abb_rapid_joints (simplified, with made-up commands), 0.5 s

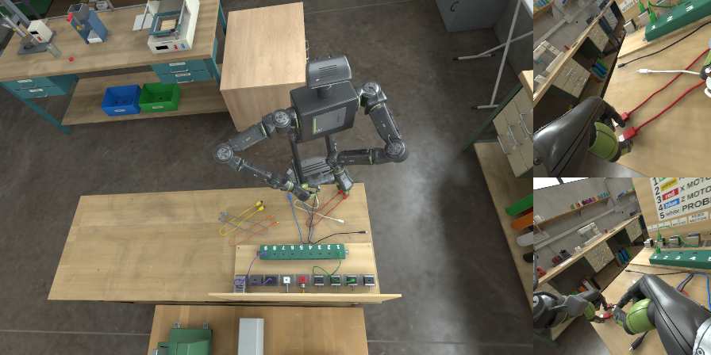R joints 77 82 -117 130 31 5 101, 330 -139 122, -15 87 -48, 99 16 -2, 0, tips 16 37 124, 16 57 125, 7 45 63, -10 43 56, -22 42 51. L joints 86 3 -120 118 49 -96 145, 343 -2 21, 0 0 -100, -94 -35 0, 12, tips 15 -27 124, 15 -66 125, 6 -43 74, -10 -40 66, -22 -39 60. Torso joints 465. Base. Camera 886 -349 1492, -46 -1 -89, 26 96 -15
T_ROB_R: MoveAbsJ [77.3,82.0,-117.0,130.2,30.8,5.5,101.1], v10, fine, tool0;
T_ROB_R: g_MoveTo 0.0;
T_ROB_R: Set_thumb [15.6,36.5,123.9];
T_ROB_R: Set_index [15.9,57.0,125.4];
T_ROB_R: Set_middle [6.8,44.7,63.1];
T_ROB_R: Set_ring [-10.1,43.4,55.5];
T_ROB_R: Set_little [-22.0,41.6,50.8];
T_ROB_L: MoveAbsJ [85.9,2.6,-119.7,118.0,48.6,-96.0,145.0], v10, fine, tool0;
T_ROB_L: g_MoveTo 12.4;
T_ROB_L: Set_thumb [15.1,-27.4,124.3];
T_ROB_L: Set_index [15.1,-66.5,125.3];
T_ROB_L: Set_middle [6.3,-43.1,74.1];
T_ROB_L: Set_ring [-10.0,-40.1,66.5];
T_ROB_L: Set_little [-21.7,-38.9,59.9];
Set_torso [465.1];
Set_base [0.0,0.0,0.0];

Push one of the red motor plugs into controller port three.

T_ROB_R: MoveAbsJ [77.2,82.0,-116.9,130.1,30.9,5.5,101.0], v10, fine, tool0;
T_ROB_R: Set_thumb [17.9,49.2,119.8];
T_ROB_R: Set_index [18.0,44.0,120.3];
T_ROB_R: Set_middle [6.7,44.1,63.3];
T_ROB_R: Set_ring [-10.3,43.6,55.3];
T_ROB_R: Set_little [-21.6,41.6,50.8];
T_ROB_L: MoveAbsJ [83.7,3.2,-119.3,117.3,46.6,-96.8,144.2], v20, fine, tool0;
T_ROB_L: g_MoveTo 12.1;
T_ROB_L: Set_thumb [14.6,-27.7,124.6];
T_ROB_L: Set_index [14.9,-66.7,125.3];
T_ROB_L: Set_middle [6.2,-43.1,74.2];
T_ROB_L: Set_little [-21.5,-38.9,60.0];
Set_base [-0.1,0.1,0.0];
